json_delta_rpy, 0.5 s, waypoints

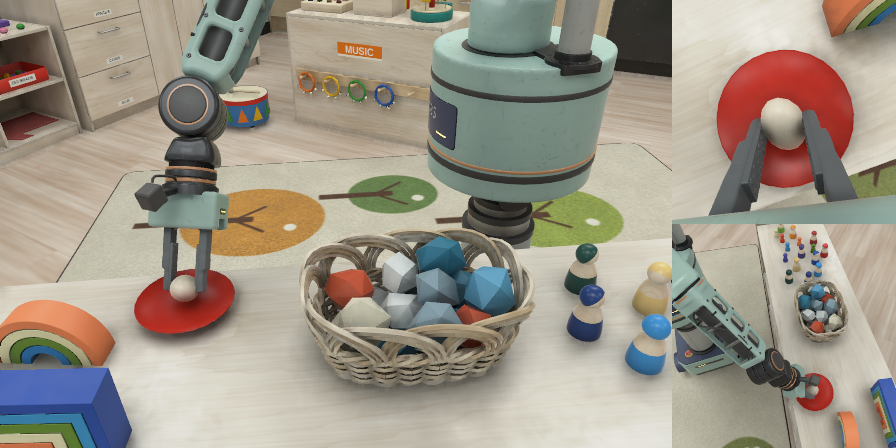R 656 428 18, 20 52 -83, 94 -35 0, 29. Camera 557 990 450, -15 -83 -53, -98 20 -4

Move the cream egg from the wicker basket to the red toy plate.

{"arm": {"position": {"x": -0.4, "y": -0.4, "z": -0.1}, "grip": 0.53}}
